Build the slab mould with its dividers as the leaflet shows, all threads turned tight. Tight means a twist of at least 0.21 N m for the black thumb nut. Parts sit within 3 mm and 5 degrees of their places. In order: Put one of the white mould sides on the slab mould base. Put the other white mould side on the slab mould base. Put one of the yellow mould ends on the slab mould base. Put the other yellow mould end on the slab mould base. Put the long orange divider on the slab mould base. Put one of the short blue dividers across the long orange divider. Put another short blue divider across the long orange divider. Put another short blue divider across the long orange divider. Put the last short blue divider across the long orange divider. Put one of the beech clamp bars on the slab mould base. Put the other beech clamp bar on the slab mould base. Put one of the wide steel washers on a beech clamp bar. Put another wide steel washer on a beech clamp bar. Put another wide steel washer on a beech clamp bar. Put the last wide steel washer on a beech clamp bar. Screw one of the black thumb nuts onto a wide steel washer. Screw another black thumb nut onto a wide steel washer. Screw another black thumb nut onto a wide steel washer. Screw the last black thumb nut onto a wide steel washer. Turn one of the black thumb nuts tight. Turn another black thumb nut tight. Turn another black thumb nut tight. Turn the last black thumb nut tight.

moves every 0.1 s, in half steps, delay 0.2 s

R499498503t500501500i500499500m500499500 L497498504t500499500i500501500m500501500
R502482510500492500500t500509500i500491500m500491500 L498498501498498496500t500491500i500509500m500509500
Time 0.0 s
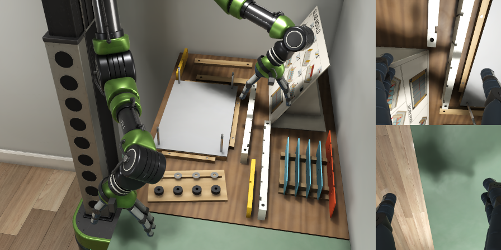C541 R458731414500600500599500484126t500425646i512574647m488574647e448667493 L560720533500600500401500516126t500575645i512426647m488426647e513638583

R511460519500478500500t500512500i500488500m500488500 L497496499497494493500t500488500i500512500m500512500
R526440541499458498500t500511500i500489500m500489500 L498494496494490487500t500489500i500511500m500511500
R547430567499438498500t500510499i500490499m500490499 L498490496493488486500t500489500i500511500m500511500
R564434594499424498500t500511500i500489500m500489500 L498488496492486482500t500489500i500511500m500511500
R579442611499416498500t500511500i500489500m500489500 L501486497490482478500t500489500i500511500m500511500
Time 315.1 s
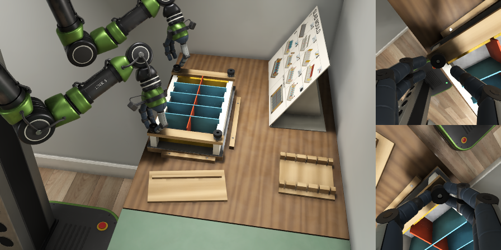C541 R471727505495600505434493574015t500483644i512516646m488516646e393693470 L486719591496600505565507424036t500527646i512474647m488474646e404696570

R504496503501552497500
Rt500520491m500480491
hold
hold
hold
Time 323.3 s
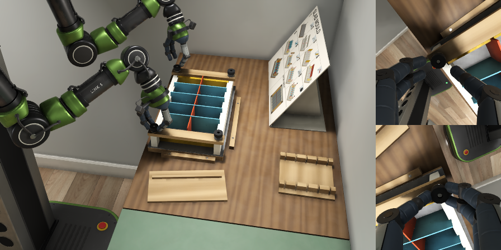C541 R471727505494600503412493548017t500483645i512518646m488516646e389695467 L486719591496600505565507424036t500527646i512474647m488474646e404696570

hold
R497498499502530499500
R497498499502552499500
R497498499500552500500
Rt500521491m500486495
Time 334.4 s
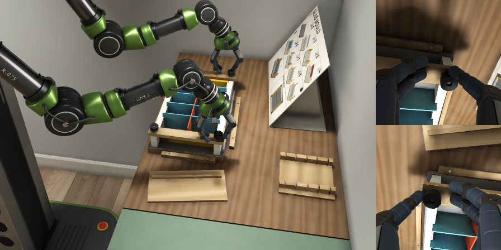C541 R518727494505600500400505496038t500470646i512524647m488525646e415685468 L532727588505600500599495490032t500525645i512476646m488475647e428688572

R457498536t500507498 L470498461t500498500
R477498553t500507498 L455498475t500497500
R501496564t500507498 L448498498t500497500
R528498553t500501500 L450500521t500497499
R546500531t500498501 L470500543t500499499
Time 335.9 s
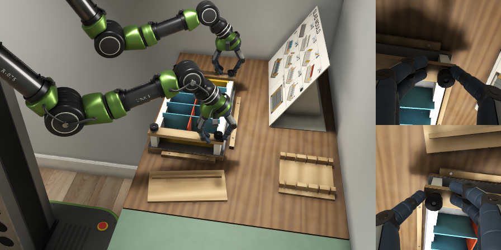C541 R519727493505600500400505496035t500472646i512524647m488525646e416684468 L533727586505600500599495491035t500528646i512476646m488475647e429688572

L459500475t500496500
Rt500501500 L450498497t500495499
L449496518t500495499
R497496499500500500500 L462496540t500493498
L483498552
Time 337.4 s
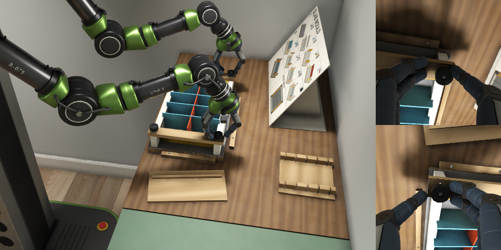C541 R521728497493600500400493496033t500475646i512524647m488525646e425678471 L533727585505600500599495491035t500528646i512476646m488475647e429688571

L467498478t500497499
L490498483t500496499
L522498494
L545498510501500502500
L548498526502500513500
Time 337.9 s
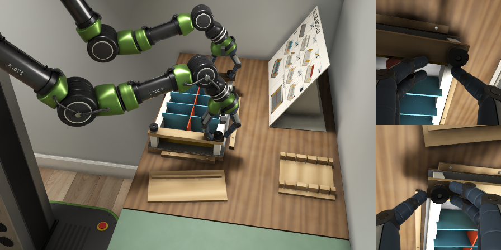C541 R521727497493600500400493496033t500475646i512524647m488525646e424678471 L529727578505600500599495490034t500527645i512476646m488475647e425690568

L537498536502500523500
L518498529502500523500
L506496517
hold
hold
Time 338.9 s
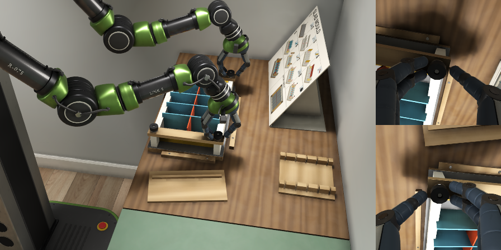C541 R521727497493600500400493496033t500475646i512524647m488525646e424678471 L536727583493600501599507490033t500526645i512476646m488475647e437683571

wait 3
R496498497t500505500i500494500m500492500 Lt500504501i500496501m500497500
R496498495m500490500
Rt500505500i500494500m500494500 Lt500503500i500496500
Rt500505500i500494500m500495500 Li500498500
Rt500505500m500501500
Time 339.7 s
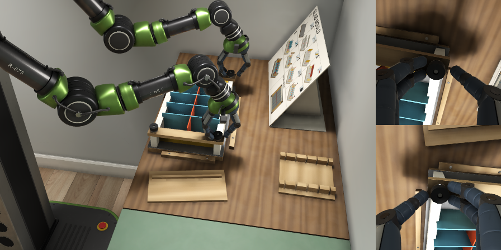C541 R521727497493600500400493496023t500478646i512520647m488518647e424678471 L536727583493600501599507490038t500529646i512473647m488473647e438683571

R499498498500504500500t500505498i500495498m500496499
R498498496500526500500t500515494i500488495m500488496
R498498496500548500500t500522489i500481492m500481493
R498498496500568500500t500520490i500483493m500483493
R496496497500576500500t500520491i500482493m500483493
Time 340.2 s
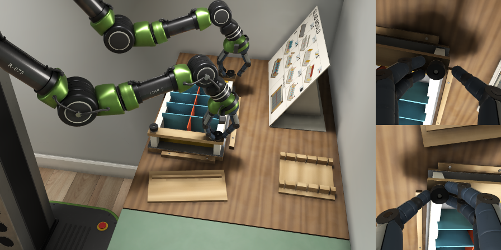C541 R521727497493600501400493502018t500482645i512518647m488516646e424678471 L536727583493600501599507490039t500529645i512472647m488472647e438683571

R496496497500578500500
R499496498500580500500t500521491i500481492m500483493
R499496498500580500500
R499496498497576499500
R499496498497554499500
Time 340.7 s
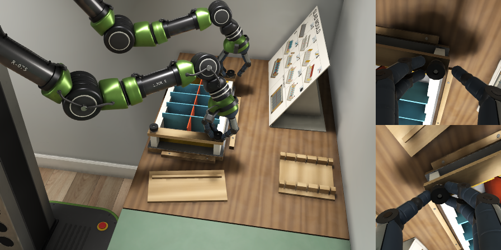C541 R521728497494600505417492556017t500482644i512517647m488516646e428675475 L536727583493600501599507490039t500529645i512472647m488472647e437683571

hold
R499496498500512500500
hold
hold
hold
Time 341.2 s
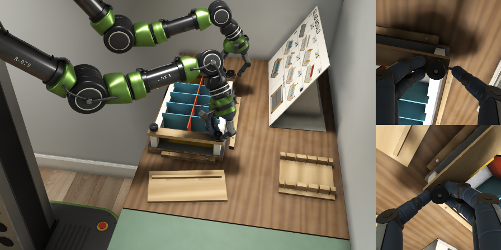C541 R521728497495600505433493574017t500482644i512517647m488516646e430672477 L536727583493600501599507490039t500529645i512472647m488472647e437683571

R500496500500522500500
R500496500500544500500
R500496500500560500500
R500496500499564498500
R499496498499548498500
hold
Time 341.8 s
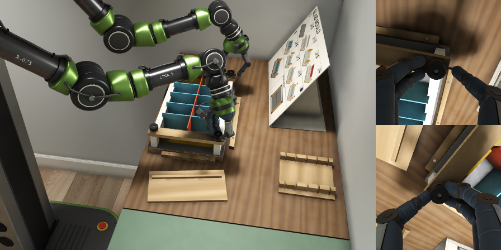C541 R521728497496600506447493584017t500482644i512517647m488516646e432669478 L536727583493600501599507490039t500529645i512472647m488472647e437683571

hold
hold
hold
R497496499502528499500
R497496499502550499500
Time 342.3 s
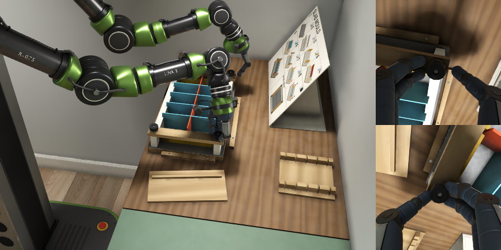C541 R521728496498600506465493593016t500482644i512517647m488514646e435667479 L536727583493600501599507490039t500529645i512472647m488472647e437683571

R496496497500550500500
R497496499500534500500
hold
hold
hold
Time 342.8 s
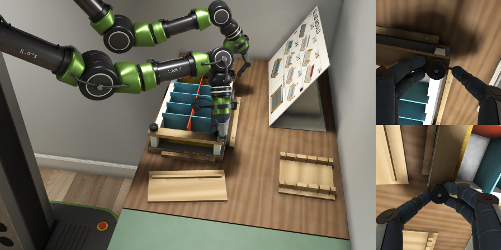C541 R521728496499600507487493599015t500483644i512516646m488514646e438663480 L536727583493600501599507490039t500529645i512472647m488472647e437683571

Rt500520492i500483493
R501496497502516499500
R499496498502540499500
R498496496502550499500
R501496497500540500500
R501496497
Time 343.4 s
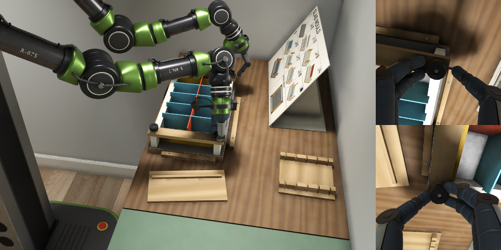C541 R521728496500600507495493600015t500483644i512516646m488514646e439662480 L536727583493600501599507490039t500529645i512472647m488472647e438683571

R501496497500510500500t500519492i500485494
hold
hold
R498496496
R498496496502508499500
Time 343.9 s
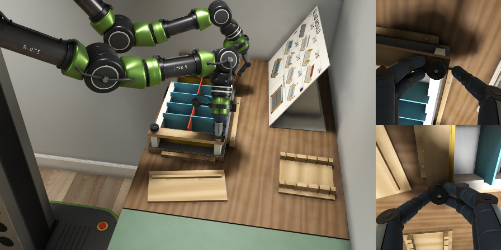C541 R521728496501600507511493599015t500482644i512515646m488515646e442658481 L536727584493600501599507490039t500529645i512472647m488472647e438683571

R498496496502530499500
R500496496500550500500
R500496496500548500500
R500496496500532500500
hold
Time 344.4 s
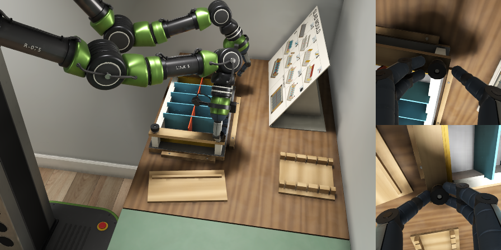C541 R521728496502600507529493595016t500482645i512515646m488516646e445653481 L536727583493600501599507490039t500529645i512472647m488472647e437683571

hold
hold
hold
R496496497500506500500
R498496496500516500500i500487494m500481492
R501496497502526499500
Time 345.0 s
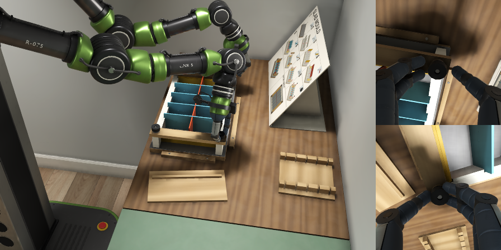C541 R521728496502600507534493594016t500482644i512515646m488517646e446651481 L536727583493600501599507490039t500529645i512472647m488472647e437683571

R500496496502534499500e550404507
R498494496502530499500
R496494495
R495496494500512500500e511470499
Ri500487495m500480492
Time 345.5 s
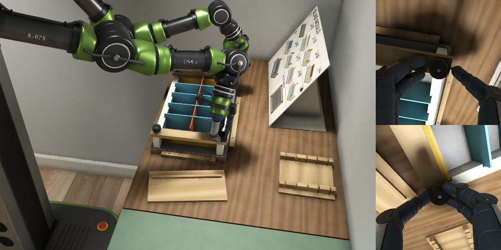C541 R522728496503600506547493588016t500482645i512514646m488517646e451641482 L536727583493600501599507490039t500529645i512472647m488472647e437683571

R493494494
Rt500520492m500479491
hold
hold
Rt500510496i500493497m500489496e498508496
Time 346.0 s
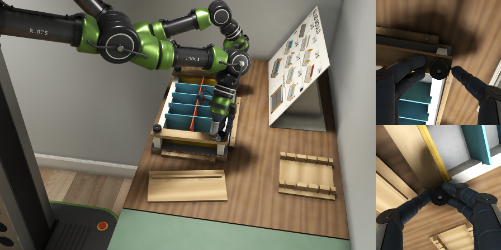C541 R522728496503600506550493586016t500482645i512514646m488517647e453637483 L536727583493600501599507490039t500529645i512472647m488472647e437683571

Rt500500499i500500501m500499500e493518494
Rt500499500i500502500m500501500
Rt500497500i500503500m500502500
Rt500497500i500504499m500503499
Rt500494500i500508499m500505499
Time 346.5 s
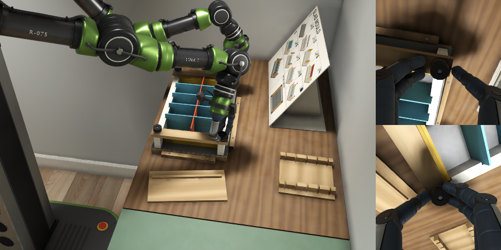C541 R522727496503600506551493586020t500481645i512515647m488520647e452639482 L536727583493600501599507490039t500529645i512472647m488472647e437683571

Rt500496500i500509500
Rt500497501i500509501m500503500
Ri500504501
Ri500501501
R493496499502486499500i500499500e488534497
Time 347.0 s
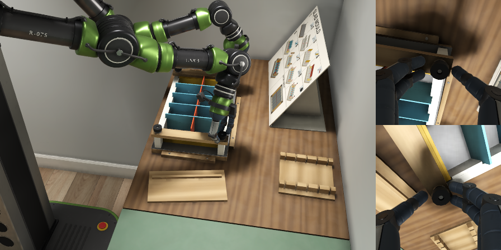C541 R522727496503600506551493586033t500475645i512526647m488525646e452640482 L536727583493600501599507490039t500529645i512472647m488472647e437683571

R496494500500460500500
R496494502500434500500
R498494501500410500500
R498494501502392499500
R497496499501378497500
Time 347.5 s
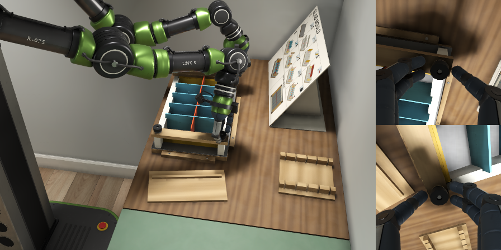C541 R523727497502600507531493595033t500475646i512525647m488525646e448647482 L536727583493600501599507490039t500529645i512472647m488472647e437683571

R498496496499370498500
R497498495498390496500
R497496495497428499500
hold
hold
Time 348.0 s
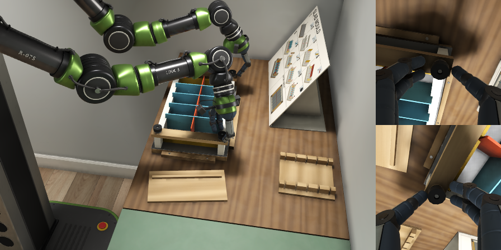C541 R523727497496600507451492587033t500475646i512525647m488525646e435667478 L536727583493600501599507490039t500529645i512472647m488472647e437683571

hold
hold
R498502496t500505500i500496500m500496500
R501504497i500489500m500489500
Rt500505500i500490500m500490500
R501500497t500501500i500495500m500495500
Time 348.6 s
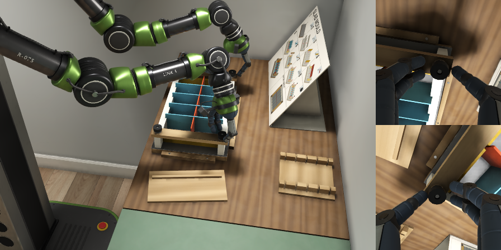C541 R523727497496600506446493584032t500475646i512524647m488525646e434668478 L536727583493600501599507490039t500529645i512472647m488472647e437683571

Rt500502500m500500499
R499500498502504499500t500510497i500495498m500494498
R499500498502518499500t500518493i500488495m500488495
R499498498500536500500t500519492i500486495m500486495
R499498498500550500500t500516493i500488495m500488495
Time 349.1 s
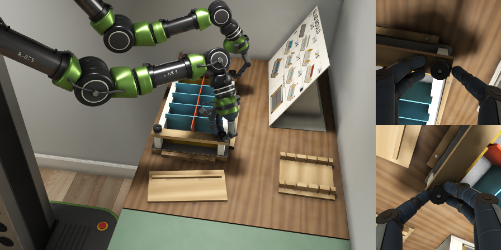C541 R524727496496600506449492585018t500481645i512516646m488517646e435667478 L536727583493600501599507490039t500529645i512472647m488472647e437683571

R500496500500552500500t500517493i500487495m500486495
R500496500499540498500t500519492i500485494m500484494
R500496500t500522490i500483493m500482493
hold
Ri500484493
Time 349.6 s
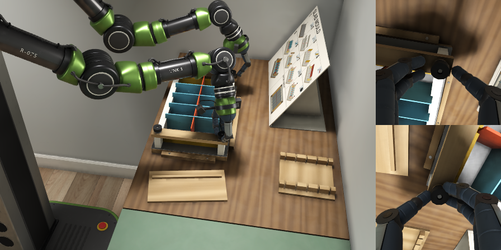C541 R523727496498600507474493596016t500482645i512515646m488517646e439662480 L536727583493600501599507490039t500529645i512472647m488472647e437683571

Rt500521490
hold
R502496499502518499500
R502496499502544499500
R502496499502554499500
R502496499500544500500t500522489m500480491
Rt500521490m500478490
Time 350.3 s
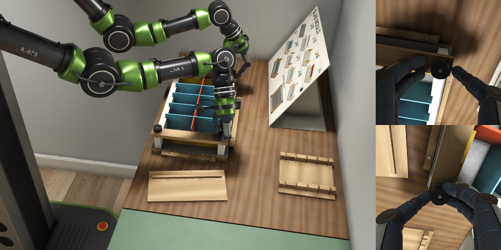C541 R523727496498600507481493598016t500482644i512514645m488517646e440660480 L536727583493600501599507490039t500529645i512472647m488472647e438682571

Ri500488495m500477490
Rt500521490i500488495m500476490
hold
Rt500517493i500491496m500481493
Rt500506498i500497499m500493498
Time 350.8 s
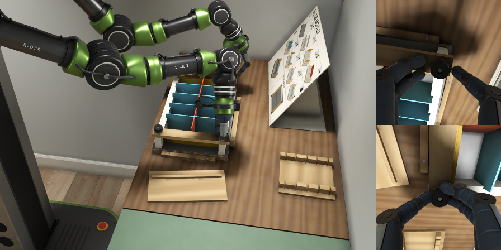C541 R523728496499600507499493600015t500483644i512512645m488519646e443656481 L536727583493600501599507490039t500529645i512472647m488472647e438682571

Rt500499500i500501500m500501500
Rt500498500i500502500m500502500
R505496497t500497500i500503500m500503500
Rt500496500i500504500m500503500
Rt500492501i500512501m500505500
Ri500512500m500504500
Ri500512500
Rt500498501i500505501
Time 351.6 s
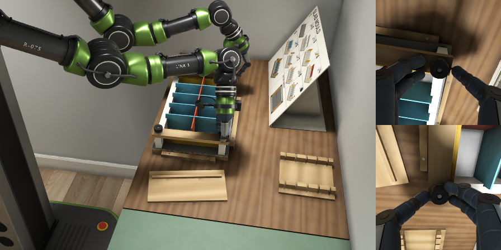C541 R524727496500600507500493600029t500477644i512521646m488524647e444655481 L536728583493600501599507490039t500529645i512472647m488472647e438682571

Ri500500501
R494498501500494500500
R495496503500490500500
R495486503500490500500
R496474500
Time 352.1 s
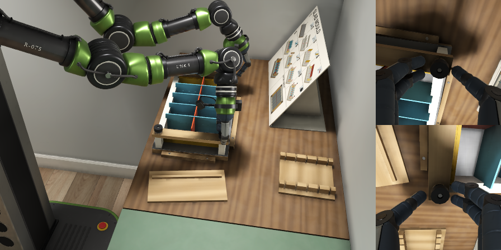C541 R524727496500600507500493600036t500473645i512527647m488526647e443655481 L536727583493600501599507490040t500529645i512472647m488472647e437683571

R495460498
R496452497
R496462497
R496476497
hold
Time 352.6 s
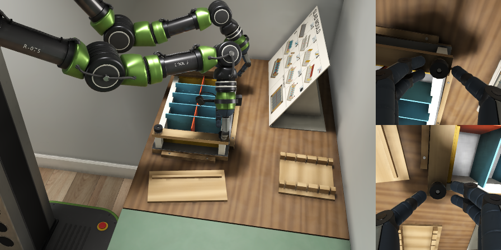C541 R524722497499600507495493600036t500473645i512526647m488526647e442658481 L536727583493600501599507490040t500529645i512472647m488472647e437683571

hold
hold
L502496499t500496500i500504500m500505500
L504494500t500488500i500512500m500513500
Li500512500
L503496501t500497500i500501500m500502500
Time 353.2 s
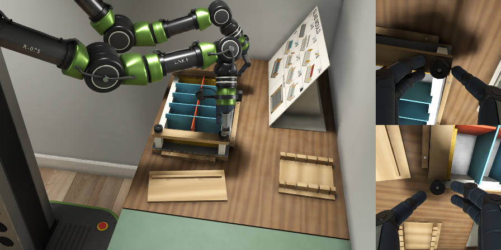C541 R524720497499600507495493600036t500473645i512526647m488526647e442658481 L536727583493600501599507490039t500528645i512472647m488473647e437683571

Lt500493498i500506498m500506498
Lt500485494i500513495m500513495
Lt500477489i500520492m500520492
L497498499500506500500t500484493i500514495m500515494
L497496499500526500500t500484493i500514495m500515494
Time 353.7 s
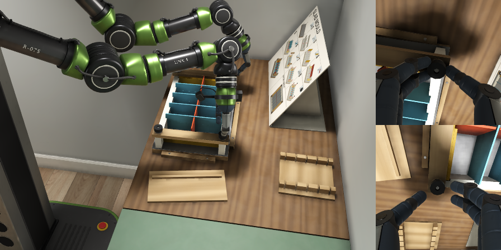C541 R524720497499600507495493600036t500473645i512526647m488526647e442658481 L537727584493600501599507490017t500517644i512482646m488483646e438682571

L497496499500550500500i500515495
L497496499500568500500t500483493m500516494
L499496498500576500500
L500496500500578500500t500480491i500517494m500518493
L500496500499576498500t500478489i500519492m500520491
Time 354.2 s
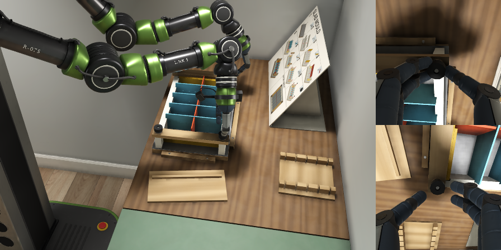C541 R524720497499600507495493600036t500473645i512526647m488526647e442658481 L537727584493600503593508465016t500516644i512483646m488483646e440681573

L500496500499556498500
hold
hold
hold
hold
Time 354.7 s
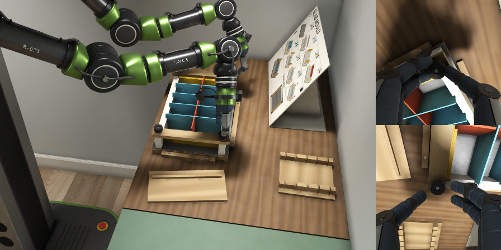C541 R524720497499600507495493600036t500473645i512526647m488526647e442658481 L537727583495600505573507432016t500516644i512483646m488484646e442679575

hold
L503496501500522500500
L503496501500542500500
L503496501500560500500
L504496500499564498500
L504496500501548497500
